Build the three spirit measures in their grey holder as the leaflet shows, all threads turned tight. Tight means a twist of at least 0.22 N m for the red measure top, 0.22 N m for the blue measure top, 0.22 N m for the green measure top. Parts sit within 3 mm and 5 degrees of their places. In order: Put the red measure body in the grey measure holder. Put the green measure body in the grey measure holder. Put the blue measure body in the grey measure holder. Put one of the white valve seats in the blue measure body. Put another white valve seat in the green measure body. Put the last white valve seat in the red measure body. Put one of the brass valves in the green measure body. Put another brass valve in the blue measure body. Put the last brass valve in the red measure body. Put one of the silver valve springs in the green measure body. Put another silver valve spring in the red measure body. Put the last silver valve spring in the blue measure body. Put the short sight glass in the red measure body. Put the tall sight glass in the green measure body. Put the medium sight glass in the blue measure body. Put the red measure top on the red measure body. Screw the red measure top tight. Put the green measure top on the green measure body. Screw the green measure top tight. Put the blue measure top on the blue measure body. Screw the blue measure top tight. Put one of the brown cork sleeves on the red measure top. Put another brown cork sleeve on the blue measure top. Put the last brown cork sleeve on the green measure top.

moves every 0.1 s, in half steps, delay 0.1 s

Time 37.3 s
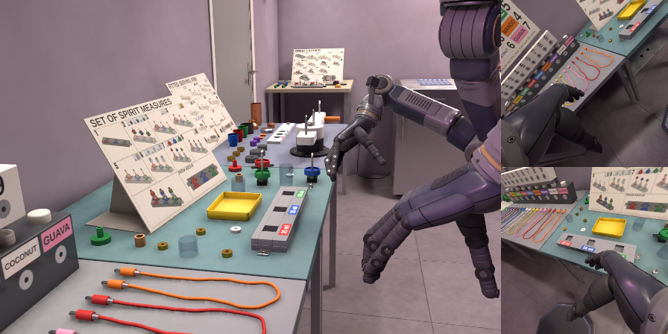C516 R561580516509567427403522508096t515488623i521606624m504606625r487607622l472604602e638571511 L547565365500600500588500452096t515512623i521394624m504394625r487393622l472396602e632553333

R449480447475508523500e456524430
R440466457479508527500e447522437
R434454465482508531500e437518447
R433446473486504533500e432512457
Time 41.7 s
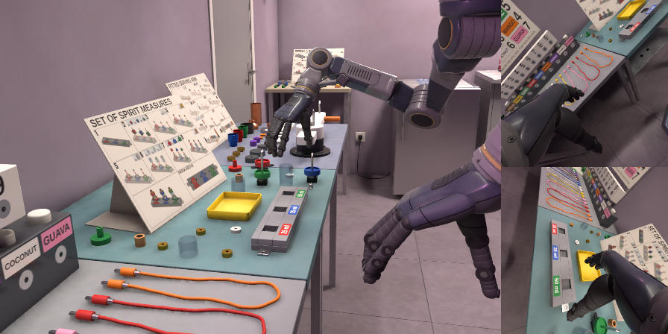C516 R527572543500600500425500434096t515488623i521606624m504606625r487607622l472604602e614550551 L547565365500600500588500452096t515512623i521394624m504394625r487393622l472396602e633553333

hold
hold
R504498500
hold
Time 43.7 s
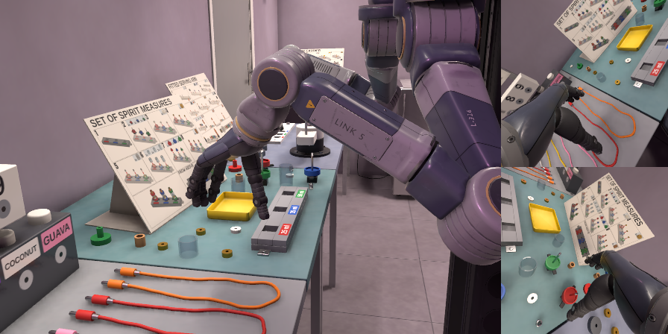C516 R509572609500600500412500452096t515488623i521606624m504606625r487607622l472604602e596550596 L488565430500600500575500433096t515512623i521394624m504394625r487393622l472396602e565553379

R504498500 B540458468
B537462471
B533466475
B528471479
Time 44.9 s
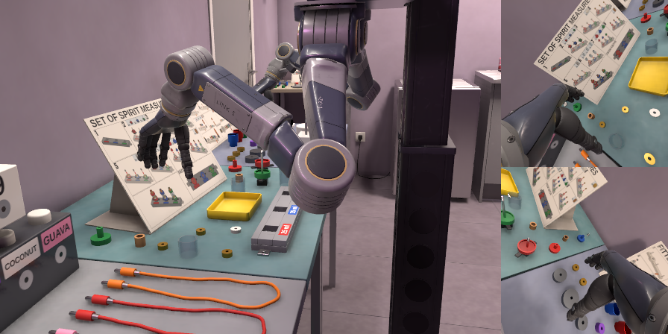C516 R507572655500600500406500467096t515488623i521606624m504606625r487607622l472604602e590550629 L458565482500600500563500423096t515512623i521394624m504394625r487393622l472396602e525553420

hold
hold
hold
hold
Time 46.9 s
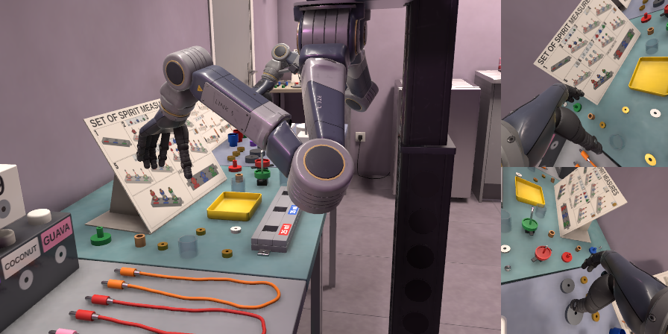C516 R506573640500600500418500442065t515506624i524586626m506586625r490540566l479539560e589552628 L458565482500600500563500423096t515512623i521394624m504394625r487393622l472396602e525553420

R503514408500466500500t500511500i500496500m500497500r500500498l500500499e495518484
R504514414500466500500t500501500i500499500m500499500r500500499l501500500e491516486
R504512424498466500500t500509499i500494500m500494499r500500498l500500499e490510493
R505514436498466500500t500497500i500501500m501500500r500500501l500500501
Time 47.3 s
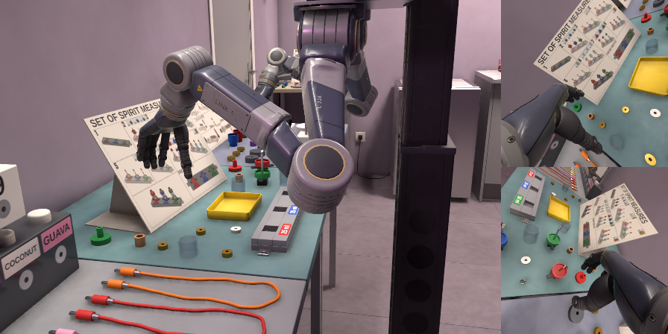C516 R506576623500600501434500425056t515512625i524584625m506584625r490540565l479539559e588555625 L458565482500600500563500423096t515512623i521394624m504394625r487393622l472396602e525553420

R505516448500468500500i500501500m500501500
R504520464500472500500
R503524478498476500500m500501500
R501520490498486500500
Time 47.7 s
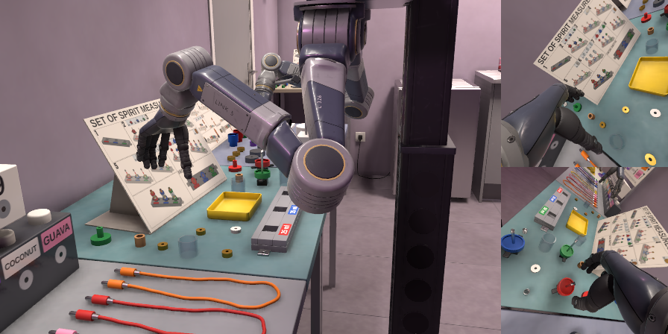C516 R507580611500600500454500411059t515510625i524584625m506584625r490540566l478539560e585557625 L458565482500600500563500423096t515512623i521394624m504394625r487393622l472396602e525553420

R502510498500496500500
R502504500
hold
R502500500
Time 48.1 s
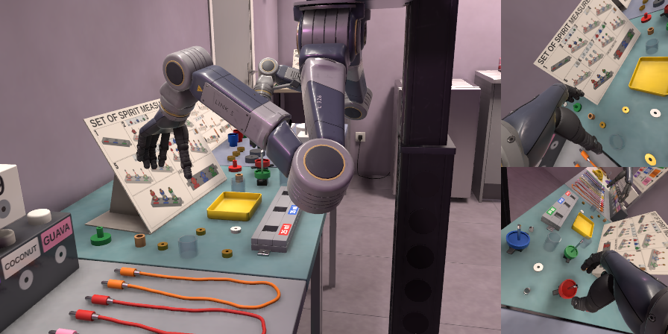C516 R507583610500600500460500408059t515510625i524584625m506584625r490540566l478539560e585557624 L458565482500600500563500423096t515512623i521394624m504394625r487393622l472396602e525553420

hold
hold
R504506502
R504514504
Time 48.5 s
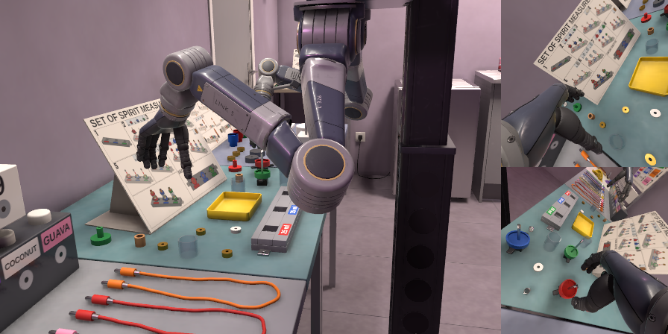C516 R507583610500600500460500408059t515510625i524584625m506584625r490540566l478539560e585557624 L458565482500600500563500423096t515512623i521394624m504394625r487393622l472396602e525553420

R504524502
R502530502
R502532500
R502532498
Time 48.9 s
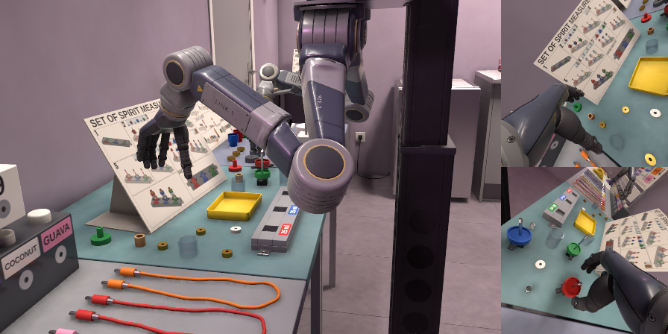C516 R507589611500600500460500409059t515510625i524584625m506584625r490540566l478539560e586559621 L458565482500600500563500423096t515512623i521394624m504394625r487393622l472396602e525553420

R502530500
R502530500e504504496
R502526500
R502520500
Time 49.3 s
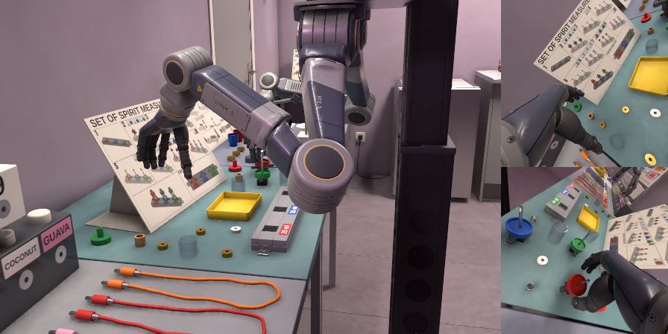C516 R507595611500600500460500409059t515510625i524584625m506584625r490540566l478539560e586561620 L458565482500600500563500423096t515512623i521394624m504394625r487393622l472396602e525553420

R502512500
R502508500
hold
hold
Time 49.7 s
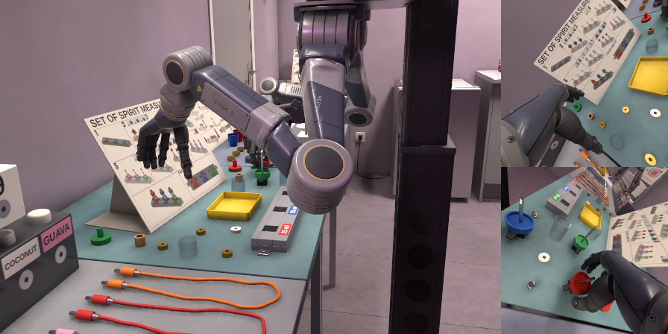C516 R507599611500600500460500409059t515510625i524584625m506584625r490540566l478539560e587561619 L458565482500600500563500423096t515512623i521394624m504394625r487393622l472396602e525553420

Rt500504500i500496500m500496500
Rt500505500i500495500m500495500
Ri500495500m500495500
R502500498t500504500i500495500m500495500
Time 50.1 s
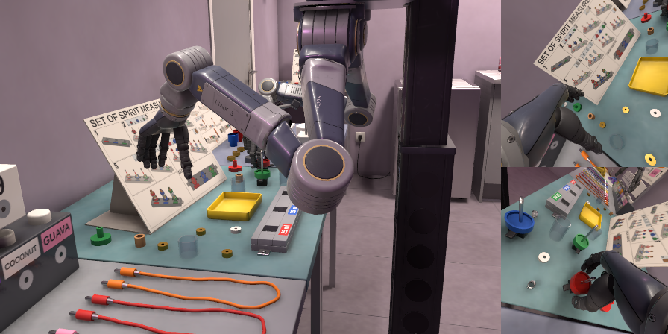C516 R507599611500600500460500409054t515512625i524581625m506581625r490540566l478539560e587561619 L458565482500600500563500423096t515512623i521394624m504394625r487393622l472396602e525553420

Rt500504500i500495500m500495500
Rt500504500i500495500m500495500
Rt500504500i500495500m500495500
Rt500501500i500499500m500499500
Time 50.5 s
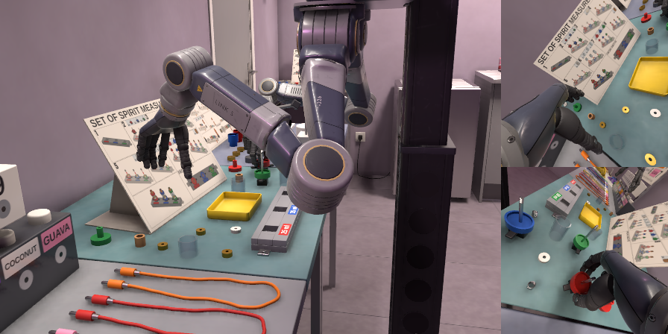C516 R507599611500600500460500408045t515516625i524576625m506576625r490540566l478539560e587562618 L458565482500600500563500423096t515512623i521394624m504394625r487393622l472396602e525553420

Rt500508499i500497499m500498499r500500499l500500499
Rt501515497i499495499m500495498r500500497l501500497
R502498500t501519497i499492499m500492498
R502494500t501517497i499492499r500500497
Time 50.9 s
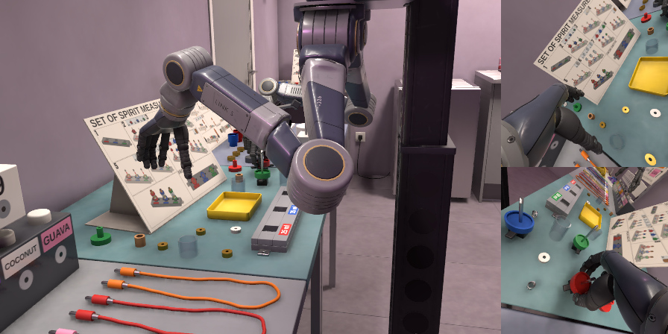C516 R507599611500600500460500408042t515517625i524575625m506575625r490540565l479539559e587562618 L458565482500600500563500423096t515512623i521394624m504394625r487393622l472396602e525553420

R502486500t501517497i499489499m500490498r500500497l501500497
R502478500i499489498
R502472500i499490498r500500497
R502472500r500500497l500500498
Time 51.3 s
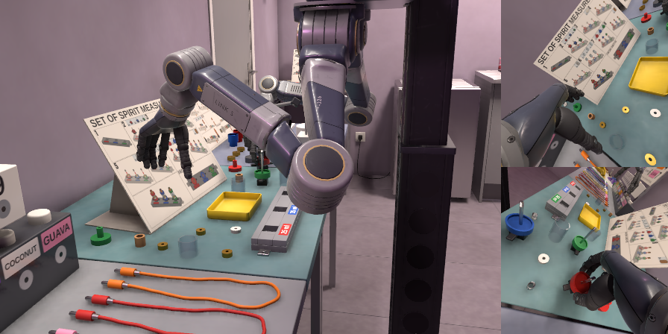C516 R507596611500600500460500408041t515518624i524574626m506575625r491540561l479539555e587561619 L458565482500600500563500423096t515512623i521394624m504394625r487393622l472396602e525553420

R502478498
R502488498t501518496r499501497l500500498
hold
R500498500
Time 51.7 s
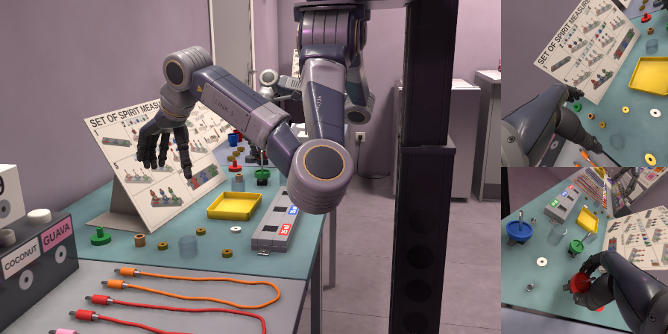C516 R507592611500600500460500408041t515518624i524574625m506574625r490540558l479539553e586560621 L458565482500600500563500423096t515512623i521394624m504394625r487393622l472396602e525553420

Rr500501499l500501499
R502496500
R502478498500498500500
R502458498500494500500r500501499l500501499
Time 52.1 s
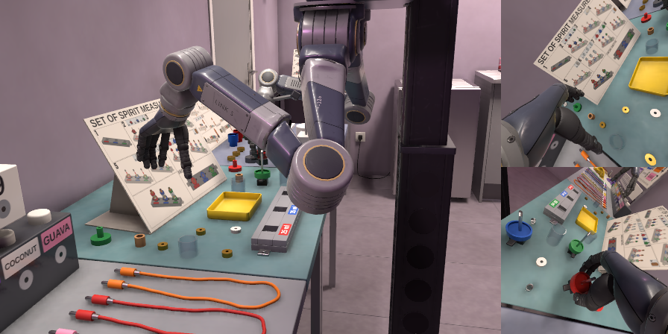C516 R507591611500600500460500408041t515518624i524574625m506574625r490541557l479540552e586559622 L458565482500600500563500423096t515512623i521394624m504394625r487393622l472396602e525553420

R502438496500490500500
R500422492500486500500e476464545
R499412484500484500500e477444559
R499412476500484500500e475432563
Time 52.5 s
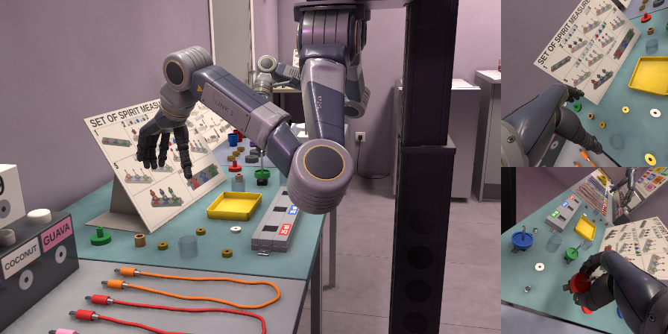C516 R507576610500600500468500405041t515518624i524574625m506574625r490542556l478541551e581551632 L458565482500600500563500423096t515512623i521394624m504394625r487393622l472396602e525553420

R496420468500486500500e475428559
R494432458498486500500e468440546
R491446444498486500500e455462528
R490460430500486500500e447478517
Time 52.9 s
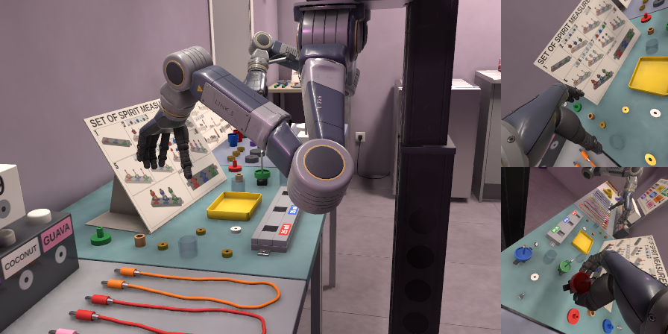C516 R506561603500600500478500402041t515518624i524574625m506574625r490542556l478541551e577540641 L458565482500600500563500423096t515512623i521394624m504394625r487393622l472396602e525553420

R490478418500486500500e440488509
R489494410498484500500e434496503
R491506402498482500500t502518496r499501499l500501500e430502498
R493516398500482500500
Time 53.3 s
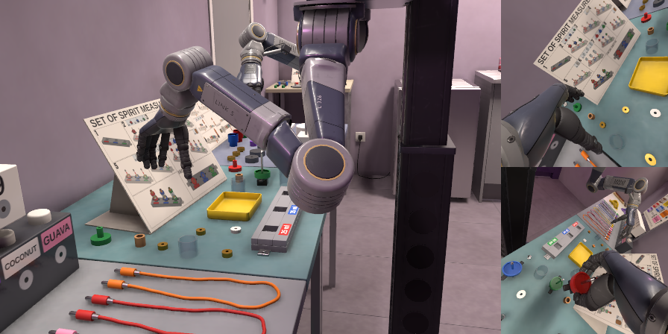C516 R503555586500600500489500401041t515518624i524574625m506574625r490542556l478541551e563537643 L458565482500600500563500423096t515512623i521394624m504394625r487393622l472396602e525553420

R497522398500482502500
R503524398498482502500e424524468
R505526398498482500500
R505530398498482500500
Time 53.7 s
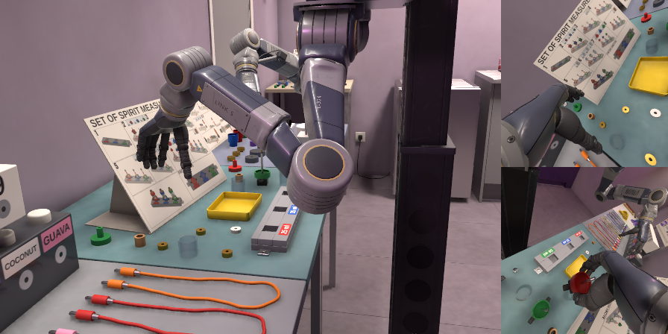C516 R502560563500600500504500400041t516518624i524574625m506574625r489543556l478542551e546539639 L458565482500600500563500423096t515512623i521394624m504394625r487393622l472396602e525553420

R507532400500482502500
R509532401500482502500
R507534402498480500500e429506442
R505534402498480500500e431504435
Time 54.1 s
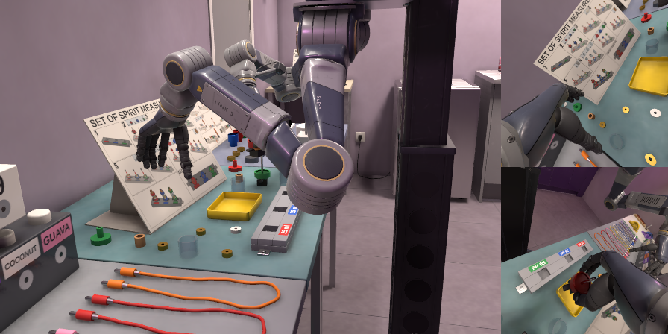C516 R503567540500600501518501402041t516518624i524574625m506574625r489543556l478542551e528542628 L458565482500600500563500423096t515512623i521394624m504394625r487393622l472396602e525553420

R507534402498480502500e434506427
R507534402498478502500e440506421
R507534402500478502500e444502415
R509532401498478502500e451498410
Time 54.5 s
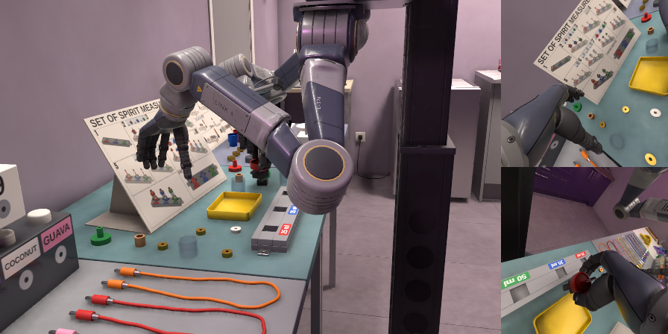C516 R504576515501600500536500407041t516518624i524574625m506574625r489543556l478542551e510543607 L458565482500600500563500423096t515512623i521394624m504394625r487393622l472396602e525553420

R509530401498478500500
R511528405498478500500
R512528417498480502500
R511528433498484502500
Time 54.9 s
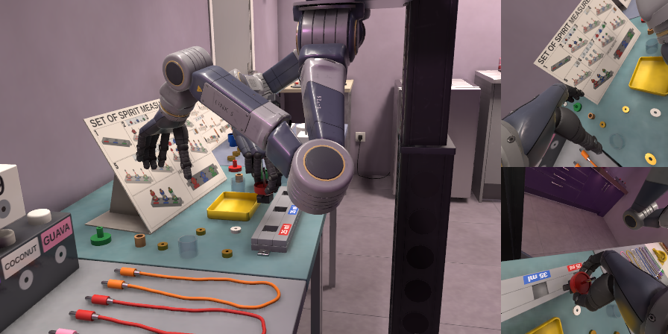C516 R506582496501600501550500413041t516518624i524574625m506574625r489543556l478542551e503542591 L458565482500600500563500423096t515512623i521394624m504394625r487393622l472396602e525553420

R506528458498488502500
R505526478498492502500
R504520492
R502512500
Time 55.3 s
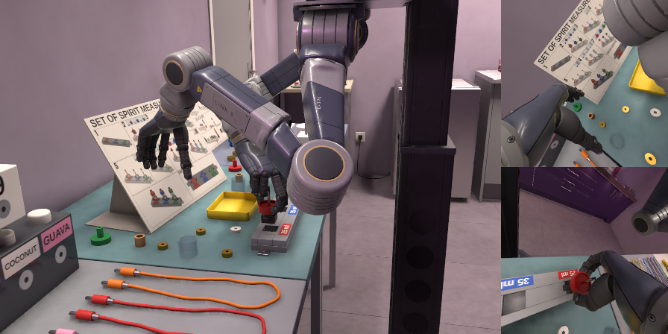C516 R508588485500600500558500419041t516518624i524574625m506574625r489543556l478542551e502543579 L458565482500600500563500423096t515512623i521394624m504394625r487393622l472396602e525553420

R500508502e498498500
hold
R502500500
hold
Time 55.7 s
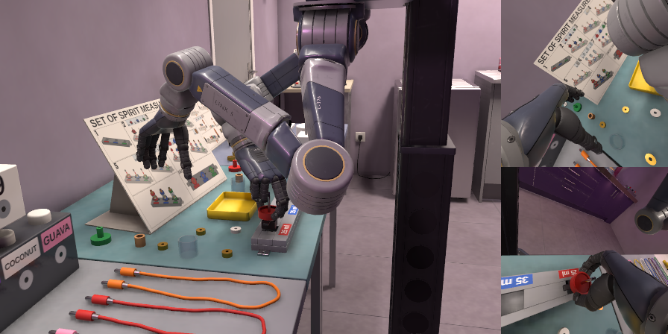C516 R507591484500600500559500419041t516518624i524574625m506574625r489543556l478542551e502543579 L458565482500600500563500423096t515512623i521394624m504394625r487393622l472396602e525553420

hold
hold
R502500502
hold
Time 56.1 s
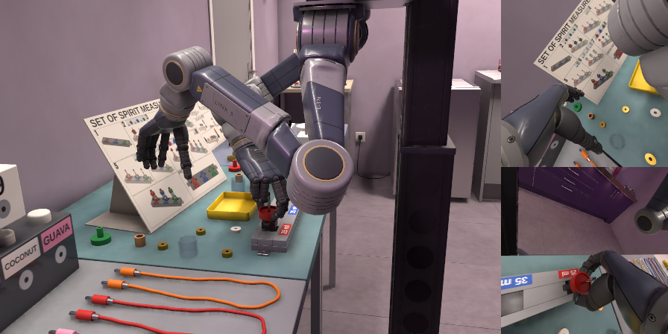C516 R507591484500600500558500419041t516518624i524574625m506574625r489543556l478542551e502543579 L458565482500600500563500423096t515512623i521394624m504394625r487393622l472396602e525553420

R504500504
R504500504500498500500
R504500504
R504502504
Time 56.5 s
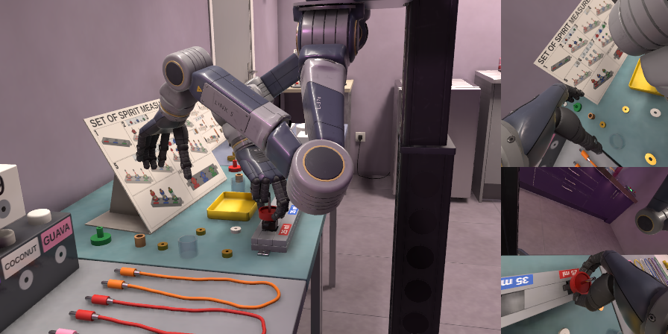C516 R508591484500600500559500419041t516518624i524574625m506574625r489543556l478542551e502544579 L458565482500600500563500423096t515512623i521394624m504394625r487393622l472396602e525553420

R504504502
R502504502
R502504502
R502504502
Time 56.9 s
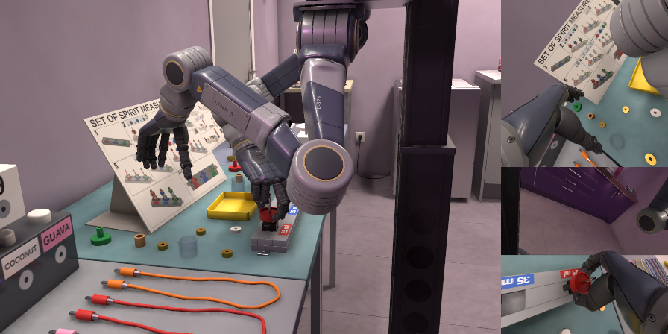C516 R508592485500600500559500419041t516518624i524574625m506574625r489543556l478542551e502544579 L458565482500600500563500423096t515512623i521394624m504394625r487393622l472396602e525553420

R502504502
R502504502
R502506502
R502508502
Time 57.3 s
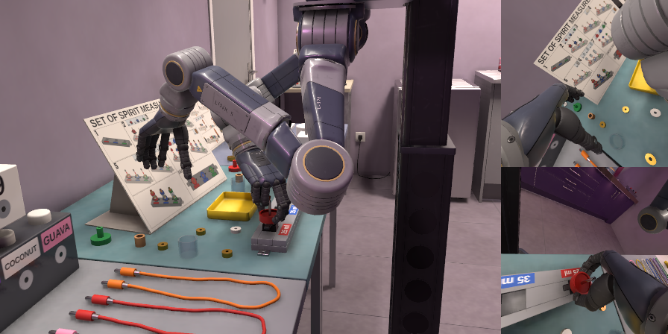C516 R508593485500600500559500419041t516518624i524574625m506574625r489543556l478542551e503545579 L458565482500600500563500423096t515512623i521394624m504394625r487393622l472396602e525553420

R502510500
R502508500
R504504502
R504502502
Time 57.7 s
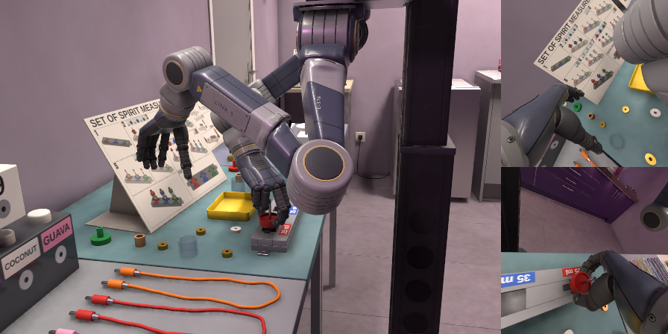C516 R508595485500600500559500419041t516518624i524574625m506574625r489543556l478542551e504546579 L458565482500600500563500423096t515512623i521394624m504394625r487393622l472396602e525553420

Rt502513498i498493499m500493498
Rt501505500i499498500m500498500
Rt500499500i500501500m500501500
Rt499498500i501502500m500502500
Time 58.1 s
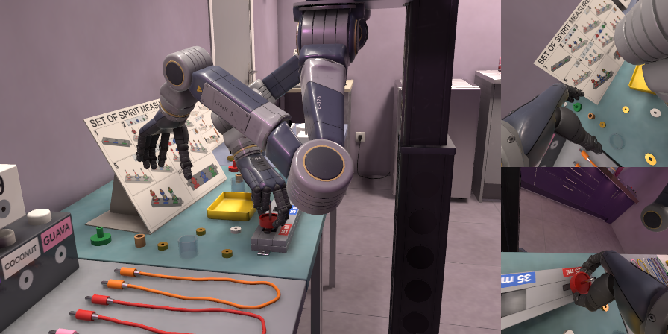C516 R508596485500600500559500419042t516517624i524574626m506574625r489543556l478542551e504546579 L458565482500600500563500423096t515512623i521394624m504394625r487393622l472396602e525553420

Rt500497500i501503500m500504500
Rt500496500i500504500m500505500
R502500502t500496500i500506500m500505500r500498504l501498503
Rt499498500i499504500r500499504l500499503
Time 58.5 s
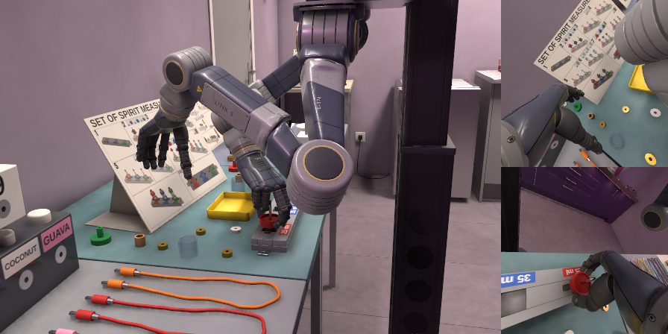C516 R508596485500600500559500419050t516513624i524578626m506579626r489543556l478542551e504546579 L458565482500600500563500423096t515512623i521394624m504394625r487393622l472396602e525553420

Rr500498507l501498506
Rl500499503
Rr500500504l500500502
Rr500500502l500500502
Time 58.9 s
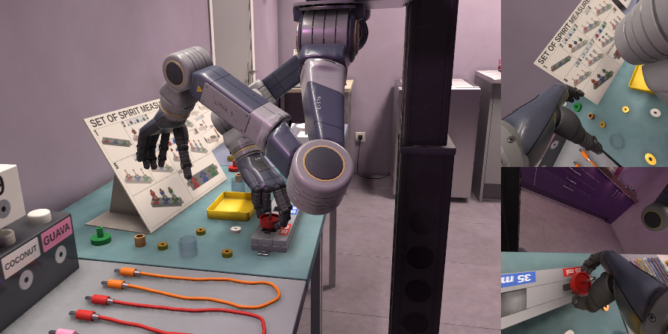C516 R508596485500600500559500419054t515512624i524581626m506581626r490541562l478540556e504546579 L458565482500600500563500423096t515512623i521394624m504394625r487393622l472396602e525553420

Rr500500502
Rr500500502
Rl501500501
Rr500500501l501500501
